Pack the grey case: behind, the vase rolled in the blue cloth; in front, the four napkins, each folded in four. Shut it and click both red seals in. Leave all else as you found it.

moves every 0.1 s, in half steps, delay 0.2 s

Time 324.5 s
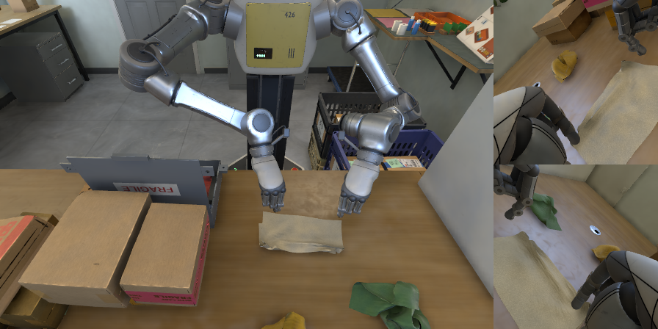C544 R519646364500600499531499405021t514525634i517576635m507547580r489543571e429565414 L568646359500600500550500587020t514475634i517423635m507453580r489457571e636619446

R502510504500476500500 L490508502500530502500
R502512506500476498500t500499500 L494512502500530500500i500499500
R502514506500474498500 L494514502500530500500
R502514504500474500500 L492514502500528500500
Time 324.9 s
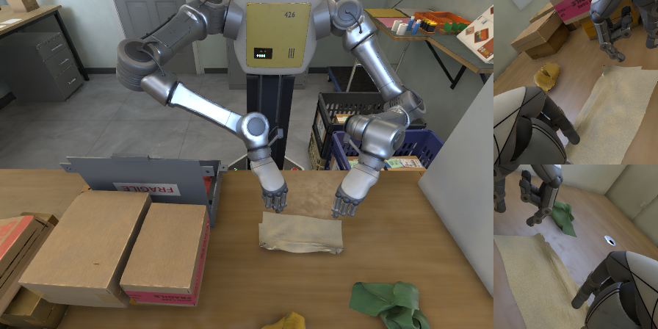C544 R519649364500600499548499412022t514524634i517577635m507547580r489543571e428565414 L566649359500600500567500574021t514476634i517423635m507453580r489457571e638616444

R502516502500476500500e508492496 L494516502500528500500
R500518502500476500500i500501500 L496516502500530502500t500501500
R500516502500474500500 L496516502500530502500
R500518504500476498500 L498518502500530500500
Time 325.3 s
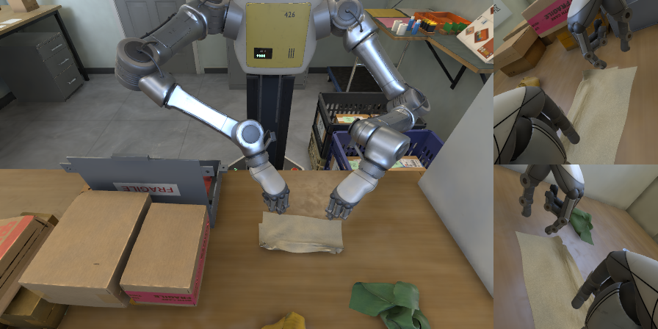C544 R520652365500600499564499423022t514524634i517577635m507547580r489543571e428564414 L565652359500600500582500558022t514476634i517422635m507453580r489457571e638613441

R500520504500480498500 L500520502500524500500
R498524504500486500500 L500520502500516500500
R500522502500490500500 L498522502500512500500
R498524502500492500500 L500522502500510500500
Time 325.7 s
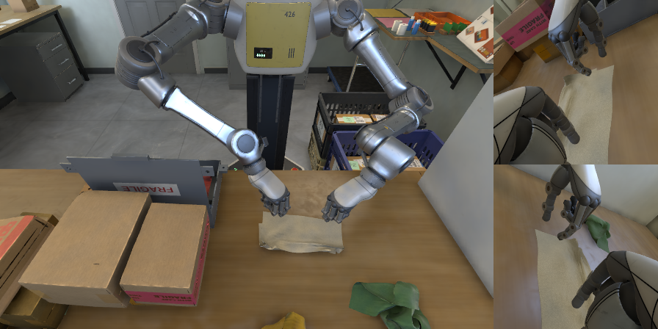C544 R520657365501600499576499435023t514524634i517578635m507547580r489543571e429564414 L565657359499600500592501540022t514476634i517422635m507453580r489457571e638611439

R498520502500494500500 L498520502500508500500
R500512502 L498514502
R500504502500498500500 L498506502
R500500502
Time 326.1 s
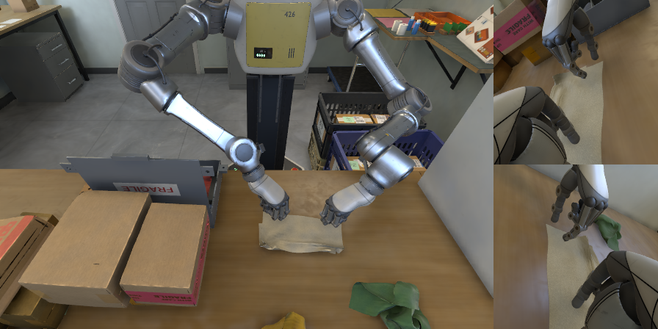C544 R520662365500600499579499439023t514524634i517578635m507547580r489543571e431567413 L565662359499600500594501534022t514476634i517422635m507453580r489457571e636612439

hold
hold
R498500502 L500500502
R498502502 L500502502
